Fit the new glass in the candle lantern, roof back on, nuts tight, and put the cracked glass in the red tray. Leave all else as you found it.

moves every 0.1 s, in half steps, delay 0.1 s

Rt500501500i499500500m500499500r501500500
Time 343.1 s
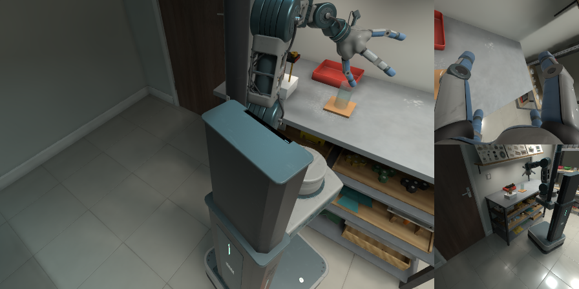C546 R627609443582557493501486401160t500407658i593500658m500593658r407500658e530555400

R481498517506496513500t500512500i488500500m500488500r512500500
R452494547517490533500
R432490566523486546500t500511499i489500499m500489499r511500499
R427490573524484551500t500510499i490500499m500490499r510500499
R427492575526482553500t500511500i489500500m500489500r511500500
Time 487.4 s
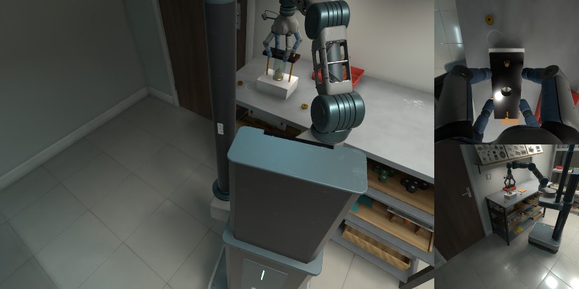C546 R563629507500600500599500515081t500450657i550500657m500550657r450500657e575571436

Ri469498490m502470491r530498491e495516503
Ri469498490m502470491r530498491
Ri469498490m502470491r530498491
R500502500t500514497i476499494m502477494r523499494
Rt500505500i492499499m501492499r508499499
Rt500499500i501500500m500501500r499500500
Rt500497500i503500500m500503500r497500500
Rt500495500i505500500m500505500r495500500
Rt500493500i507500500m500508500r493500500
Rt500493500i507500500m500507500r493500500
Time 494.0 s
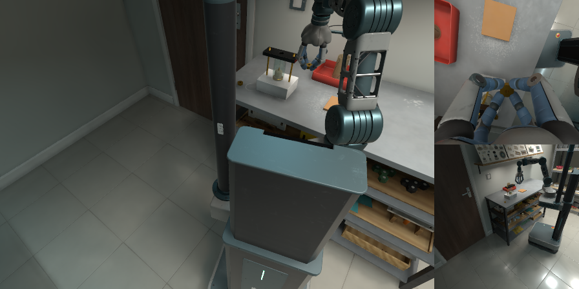C546 R585625477500600500412500453021t500480656i520500656m500520656r480500656e587559405

R463474587500404500500e472512593
R463502587498402500500e468508594
R465520573500400500500e484520584
R481518543502430500500
R497508516502472500500
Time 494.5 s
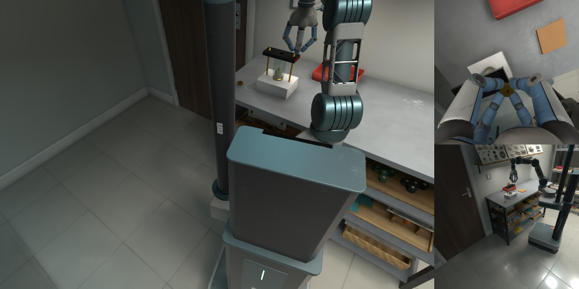C546 R575619497500600499483499401021t500480656i520500656m500520656r480500656e582563426

R500502502
Rt500509495i485500492m500484491r514500493
Rt500508496i486500493m501485492r512500494
R500500500
hold
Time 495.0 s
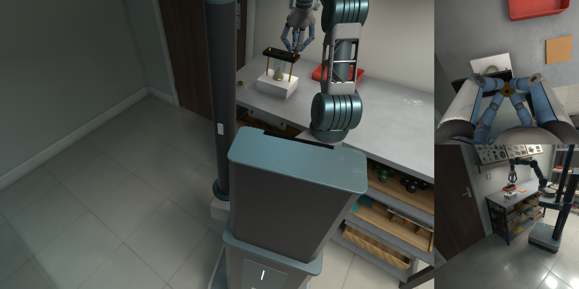C546 R575620499500600500495500400021t500480656i521500656m500520656r480500656e582564429

R498502500
R498508500
R498510500
R500508498
R500508500
R500512500
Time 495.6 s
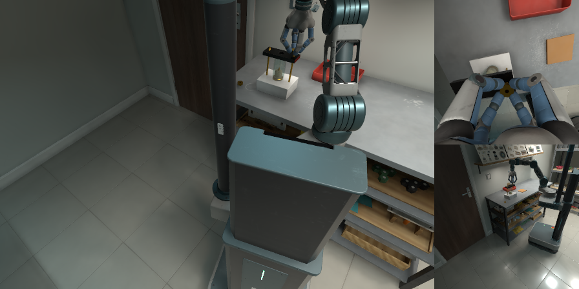C546 R575622498500600500495500400021t500480656i521500656m500520656r480500656e583566429

hold
hold
R498500500
hold
hold
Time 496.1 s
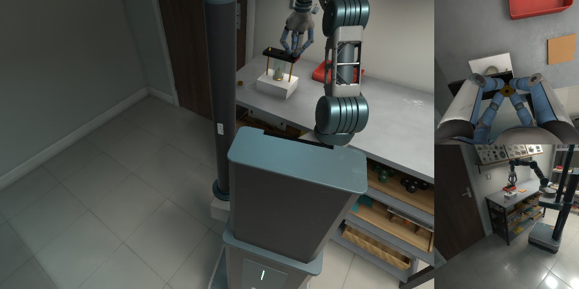C546 R575623498500600500495500400021t500480656i521500656m500520656r480500656e584568430

R500504500
R500506500500506500500
R500506500500546500500
R500502500500592500500
R500500500500614500500i485499492m501484491r513499494
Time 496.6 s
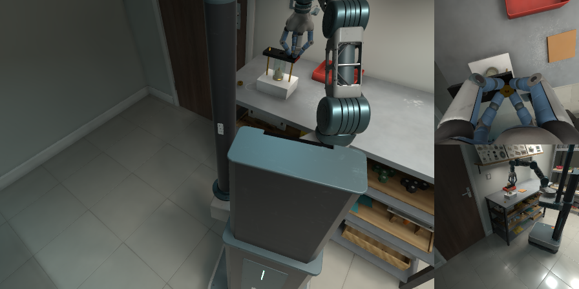C546 R575625499500600500482500402021t500480656i521500656m500520656r480500656e584569429

R500500500500618500500t500511495i482499491m501482490r515499493
R498500500500618500500t500512494i480499489m501479488r517499491
R498500500500618500500t500513494i479499489m501478488r519499490
R498500500500618500500i479499489m501478488r519499490e494504499
R498500500500618500500i480499489m501479488r519499490e496514501
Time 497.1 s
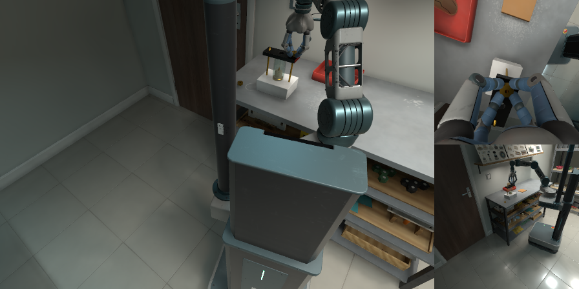C546 R575625499500600500405500468021t500480656i520500656m500520656r480500656e582568427

R498500500500618500500
R498500500500618500500i480499489m501478488r518499490
R498500500500616500500i480499489m501479488r518499490
R498500500500616500500i479499489m501479488r518499490
R498500500498618500500i480499489m501479488r518499490
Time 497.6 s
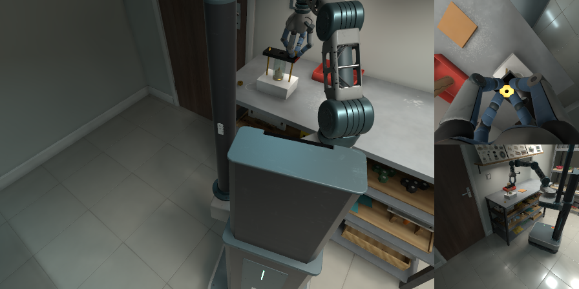C546 R575625499500600500427500569021t500480656i520500656m500520656r480500656e579569427

R498500500500618500500i480499489m501478488r518499490
R498500500500618500500i480499489m501478488r518499490
R498500500500618500500i480499489m501479488r518499490
R498500502498618500500i479499489m501478488r518499491
R498500500498616498500i480499489m501478488r518499490
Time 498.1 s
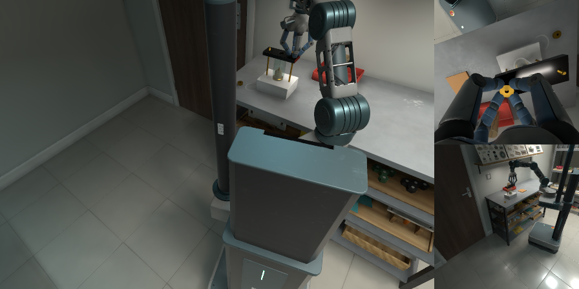C546 R575625498499600500527500596021t500480656i520500656m500520656r480500656e575569431

R498500500500616498500i480499489m501478488r518498490
R498500500500618500500i479498489m501478488r518498490
R500500500500618500500i479498489m501478488r518498490e487500518
R500500500498618500500i479498489m501478488r518498491e495500507
R500500500498618500500i480498489m501478488r518498491e498498502
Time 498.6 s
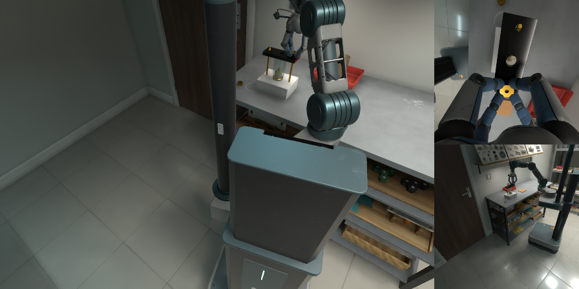C546 R575625498500600500598500522021t500480656i520500656m500520656r480500656e571569436

R500500500500618500500i479498489m501478488r518498491e498498502
R500500500500618498500i479498489m501478488r518498491e498500500
R500500500500618500500i479498489m501478488r518498491e502500498
R500500500500618500500i479498489m501478488r518498491e502500498
R500500500500618500500i479498489m501478488r518498491e500500500
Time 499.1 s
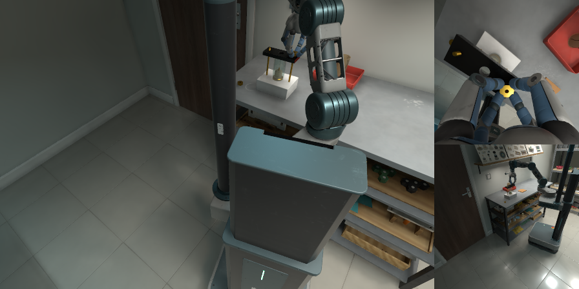C546 R575625498500600500566500424021t500480656i520500656m500520656r480500656e570569437

R498500500500618500500i479498488m501478488r518498490e498500502
R498500500500618500500i479498488m501478488r518498490e498500502
R500500500500618500500i479498488m501478488r518498490e495500507
R498500500500610500500i479498489m501478488r518498491e495500507
R498500500500570500500i479498489m501478488r518498491
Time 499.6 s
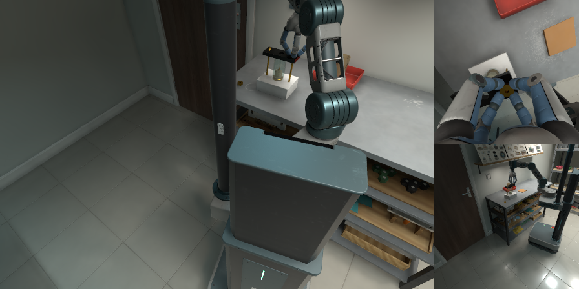C546 R575625499500600500465500407021t500480656i520500656m500520656r480500656e570569438

R498500498500528500500i479498489m501478488r518498491
Ri479498489m501478488r518498491
R498500500i479498488m501478488r518498490
Ri479498489m501479488r518498490
Ri479498489m501478488r518498490
Rt500506497i489499495m501489495r509499496
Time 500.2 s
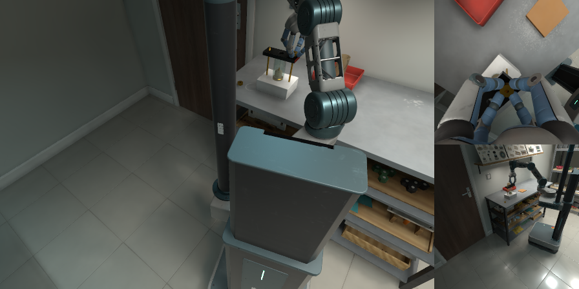C546 R575625499500600500437500423022t500480656i521500656m500520656r480500656e569569438

Rt500499500i500500499m500500501r500500501
Rt500498500i502500500m500502500r498500500
Rt500496500i504500500m500504500r496500500
Rm500504499r496500499
hold
Rt500499500r498500500
Rt500498501i502500501m500502501r497500501
R502496498500474500500t500497501i503500501m500503501
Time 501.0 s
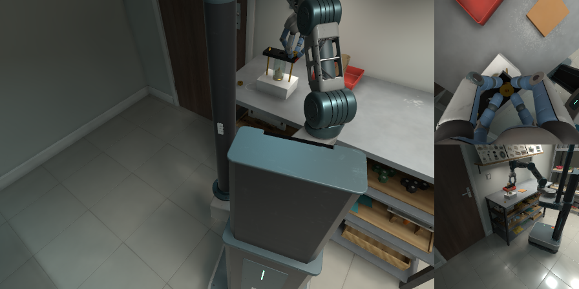C546 R574625499500600500437500422031t500475656i525500656m500525656r475500656e569569438

R502490498500430500500t500497501r497500501
R502486498500398500500m500502501r498500501
R500490500500388500500
R498494502500388500500i501500500e521494471
R500496500502388500500
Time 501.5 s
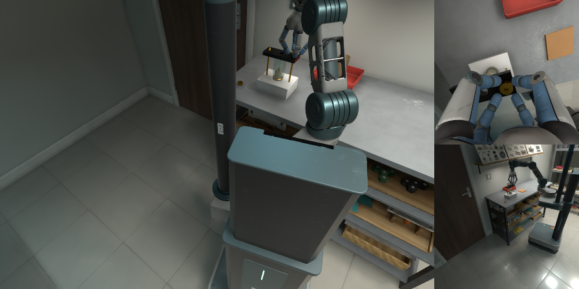C546 R575623498500600499496499400037t500472657i528500657m500528657r472500657e571567434

R502496498502388502500
R502496500502386502500
R500498502500386502500
R500496502500388500500
R500496502502388502500
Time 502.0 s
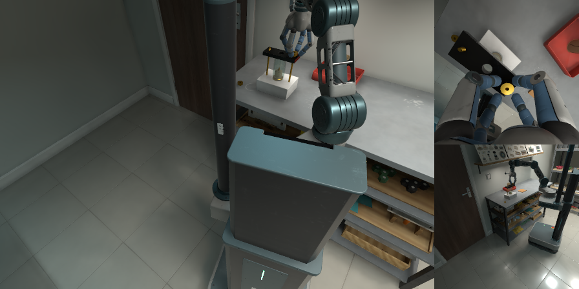C546 R575623498500600499584499446037t500472657i528500657m500528657r472500657e577566429

R500496502502388502500
R506496499500388500500e515496492
R502494502500388500500
R497498504500386500500
R502500500500386500500
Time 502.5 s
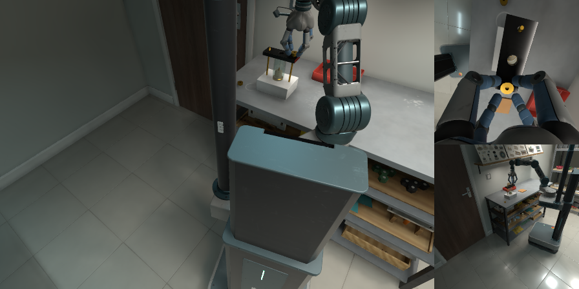C546 R575622498500600500589500545037t500472657i528500657m500528657r472500657e580565427

R502498498500388500500
R500502498500388500500
R498504500500388500500
R500504500500388500500
R500502500498388500500
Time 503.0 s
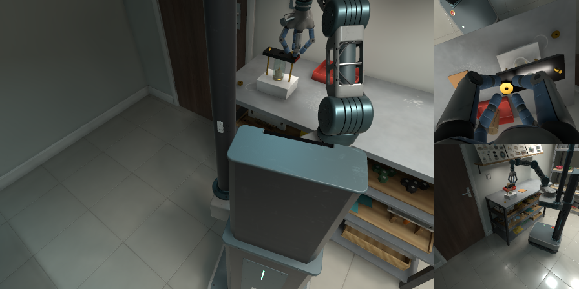C546 R575622499500600501506499600037t500472657i528500657m500528657r472500657e584567428

R500500500498388502500
R498500500498386502500
R500500500500386500500
R500500498500388500500
R500502500500388500500
